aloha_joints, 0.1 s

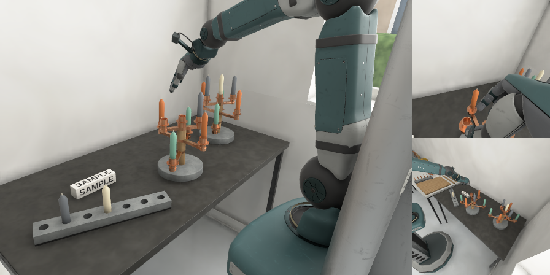R joints 2 4 108 23 41, 617 10 1119, 26 38 -88, 83 -56 0, 18, tips 15 24 124, 16 70 126, 6 43 74. Torso joints 570. Base. Camera -144 509 1342, 69 -60 -40, -63 -77 7
[0.042, 0.062, 1.882, 0.409, 0.718, 0.19, 0.015, 0.024, 0.124, 0.016, 0.070, 0.126, 0.006, 0.043, 0.074, 0.570, 0.000, 0.000, 0.000]

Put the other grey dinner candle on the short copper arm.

[-0.062, 0.048, 1.897, 0.407, 0.724, 0.19, 0.015, 0.024, 0.124, 0.016, 0.071, 0.126, 0.006, 0.043, 0.074, 0.570, 0.000, 0.000, -0.001]
